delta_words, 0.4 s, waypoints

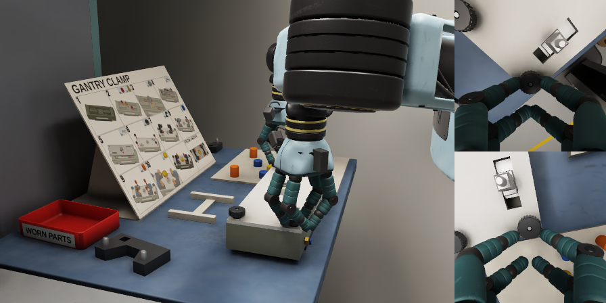R 126 293 1021, -1 100 -1, -86 0 51, 24, tips 17 -20 130, 19 20 131, -19 9 127, -19 -10 127. L 115 295 674, 0 100 0, 90 0 44, 19, tips 21 18 131, 19 -18 131, -19 -4 127, -19 6 127. Base. Camera 370, 0 26 96, 100 0 0

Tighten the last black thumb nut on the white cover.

R left 8 up 1 away 3 ccw 19 open 7t501497500i500505499m500513503r500487503 L near 2 tipaway 0 close 15t497470484i503541472m500526481r500473481 B500500500
